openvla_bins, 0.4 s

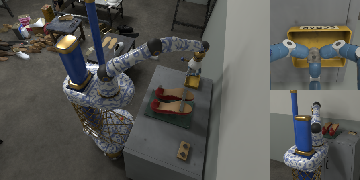R 406 -114 1215, -4 59 80, 78 -49 40, 18, tips 0 -19 132, 14 8 132, -13 8 132. Base. Camera 986, 2 -59 -81

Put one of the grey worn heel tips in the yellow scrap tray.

130 128 130 128 128 128 5 128 128 128 128 128 128 128 128 128 128 128 128
